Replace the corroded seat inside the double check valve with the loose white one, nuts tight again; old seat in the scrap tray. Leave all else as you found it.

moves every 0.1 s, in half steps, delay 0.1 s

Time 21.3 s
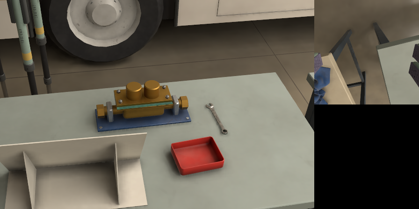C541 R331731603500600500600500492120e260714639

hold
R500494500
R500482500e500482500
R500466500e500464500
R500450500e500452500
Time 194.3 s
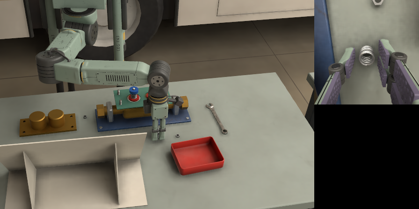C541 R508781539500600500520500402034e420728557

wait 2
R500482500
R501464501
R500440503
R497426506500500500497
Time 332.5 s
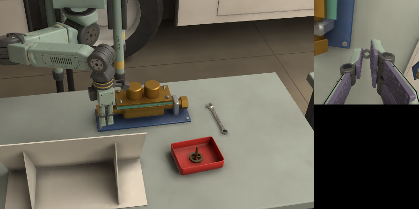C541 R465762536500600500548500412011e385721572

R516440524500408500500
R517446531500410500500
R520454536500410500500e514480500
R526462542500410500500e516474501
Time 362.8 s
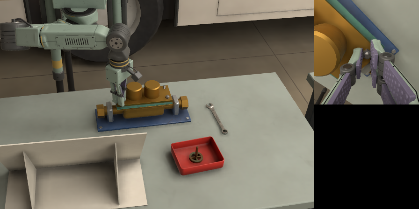C541 R476757554500600500428500430011e389711574

R499498499500614500500e501492504
R499498499500612500500e501496501
R499498499500612500500e501500499
R499498499501612501500e501500499
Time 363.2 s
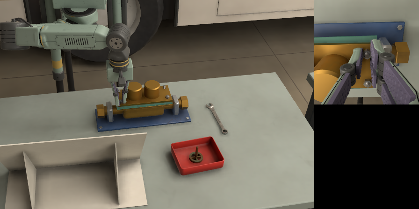C541 R476757554501600500400501502011e389710574

R499498499501614501500e503504497
R499498501500612500500e501492504
R499498501499608501500e500500500
R499498501499596501500e501494501
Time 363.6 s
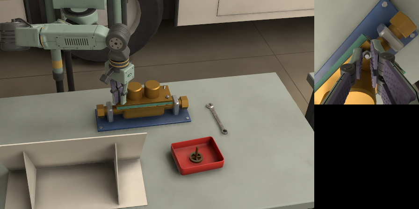C541 R476758554500600500432501573011e389710574

R499498501501566501500
R499498501500534500510
R499498501500512500506
hold
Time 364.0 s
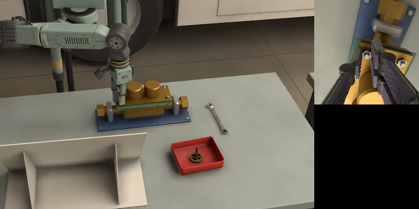C541 R476757554500600499458501591017e389708575

hold
hold
hold
R500480500500498500500
R501458501500494500500
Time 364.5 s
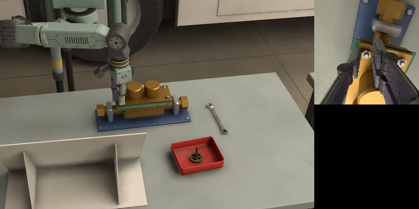C541 R476757554500600500458500591017e389708575

R509430508500476500500
R516416518500454500500
R529426533500432500500e537496482
R539442546500416500503
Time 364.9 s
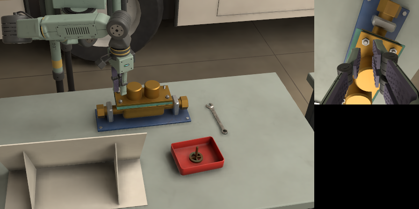C541 R478743556500600500439501579017e394705575

R549468556501410501503
R553488560501412501500
R555506564500410500500e560526464
R553518563500410500500e562534462
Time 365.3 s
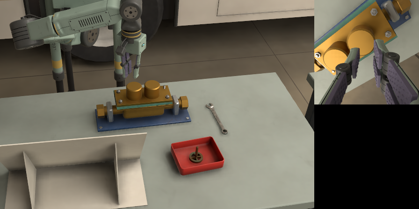C541 R488737568500600500404500527020e405708568

R550528560500410500500
R549536559500412500500e552514481
R549542556501412499500e548512485
R546546553501412499500e555528481
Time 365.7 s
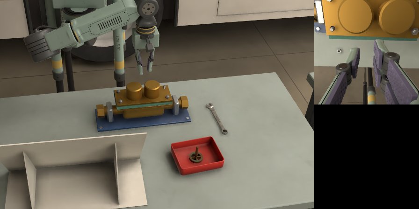C541 R499743581500600499407499464020e417712563

R545552552501410499500e554522485
R540556547500412500500e548520488
R536558546500410500500e551532485
R536566543500410500500e544524489
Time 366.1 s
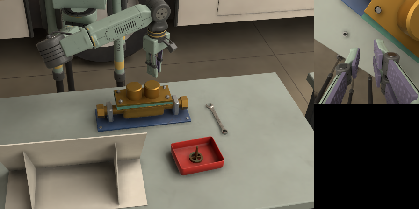C541 R508754591500600500447499415020e428718560

R532574536501414499500e538526492
R527578532501422499500
R519574524501442499500
R510562513500468500500
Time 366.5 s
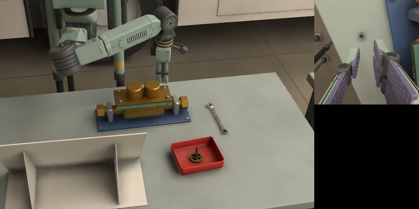C541 R514769599500600500503500400020e436725558

R504538504500486500500
R503518503
hold
hold
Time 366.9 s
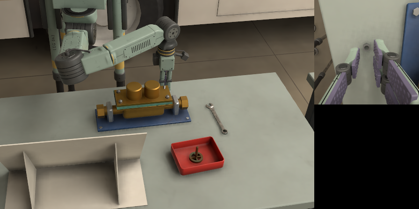C541 R515776600500600500513500401020e437728557

hold
R499514499
R500528500
R500532500
R500524500
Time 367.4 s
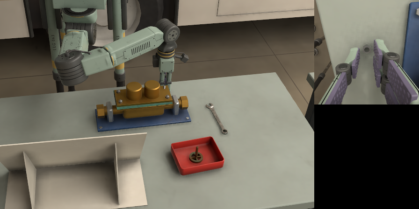C541 R515780600500600500513500401020e437730556

R500516500
hold
hold
R500498500500500500487
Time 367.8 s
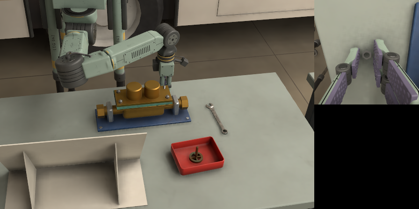C541 R515783600500600500513500401020e437731556

hold
R500500500
hold
hold
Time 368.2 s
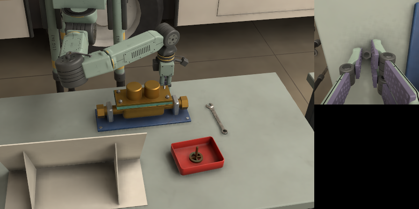C541 R515782600500600500513500401012e437731556

hold
hold
R500500500500500500492
hold
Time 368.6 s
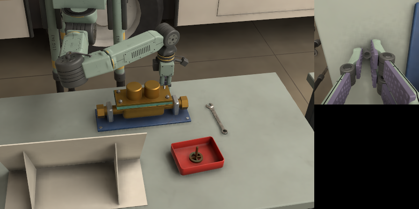C541 R515783600500600500513500401011e437731556

hold
hold
hold
R500478500500494500500
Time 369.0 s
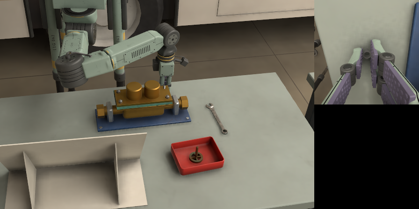C541 R515782600500600500513500401011e437731556

R499454499500482500500
R500438497500456500500e499474504
R500434494500430500500e497462509
R501436490500416500500e496460510
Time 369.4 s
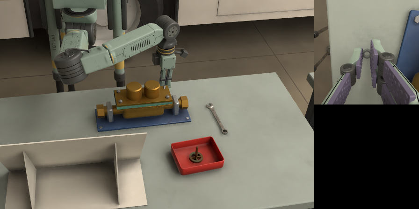C541 R515771599500600500541500409011e436726557

R500436486500412500500e492458511
R498438482500412500500e496476507
R500440477500412500500e494472509
R500442472500410500500e496478507
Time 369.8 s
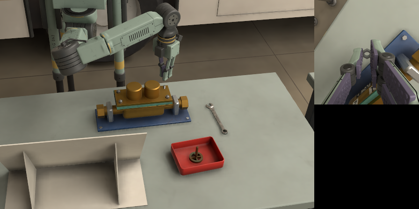C541 R515758596500600500587500451011e435719559

R499446466500412500500e490470510
R498456456499414501500e490486504
R498462451499412501500e489484506
R498474445500416500500e489498500
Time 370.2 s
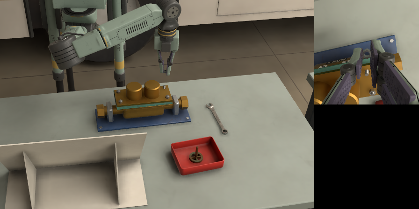C541 R515748587500600500599500511011e433715561

R498484442500420500500e483490503
R499502449499442499500e484496502
R499514460497466500500
R500514477
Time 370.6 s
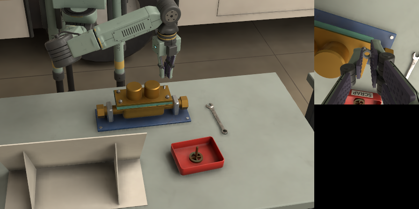C541 R515748577500600500586500551011e430715561

R498508490500496500500
R500502497500498500500
R500500500
hold
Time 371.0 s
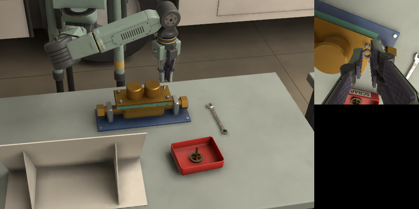C541 R514749575500600500585500553011e430716560

hold
R500514500
R500526500
R500532500
R500526500
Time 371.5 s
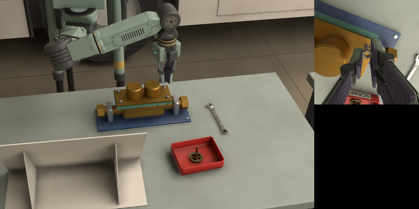C541 R514752575500600500585500553011e430718559

R500522500
R500518500500508500500
R500510500500546500500
R500504500500588500500
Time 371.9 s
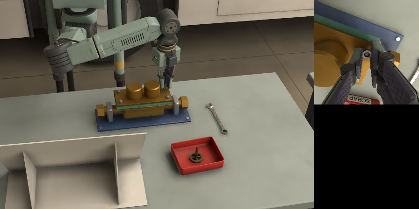C541 R514756576500600500588500548011e429719559

R500504500500610500500
R501504499500614500500
R501504499500618500500
R501504499500616500500e494482509
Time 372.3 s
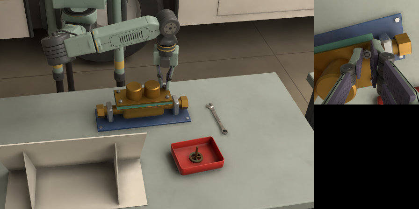C541 R514756576500600500597500475011e426710563

R501504499500616500500e497494503
R501504499500614500500e501502499
R501504499500616500500e503506497
R501504499500616500500e501502499
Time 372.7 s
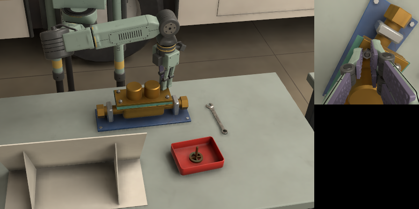C541 R514756576500600500547500412011e426710563

R501504499499616501500e500500500
R501502499499618501500e500494503
R500502497500614500500e503508497
R500502497500616500500e499498501
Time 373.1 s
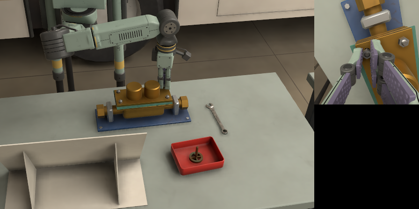C541 R514756576500600500467500406011e426710563

R500502497500614500500e501502499
R499502499499618501500e500498500
R499502499500616500500e501504499
R499502499500618500500e500496503
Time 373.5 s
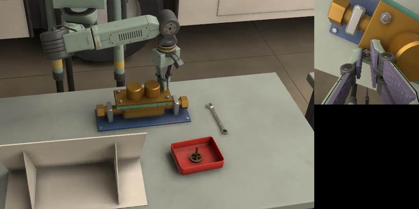C541 R515756576500600500409500459011e426710563

R499502499500616500500e500500500
R499502499499616501500e503504497
R499502499501616501500e501502499
R499502499501606501500
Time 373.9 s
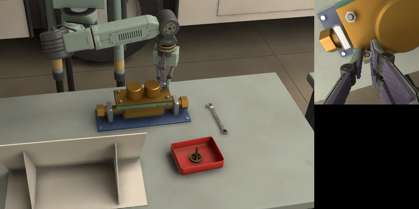C541 R515756576500600500408500540011e426710563

R500502500500570500500
hold
hold
hold
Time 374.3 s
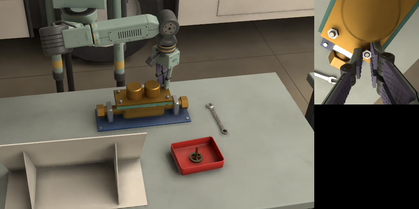C541 R514756575501600500432500573011e425707564

R500502500500500500510
R500502500500500500507
hold
hold
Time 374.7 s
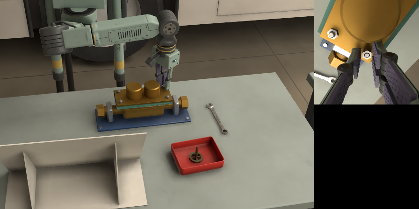C541 R514757575501600500432500573018e425707564

R500500500500476500500
R500500500499434501500e510532484
R500500500499400501500
R500500500500386500500
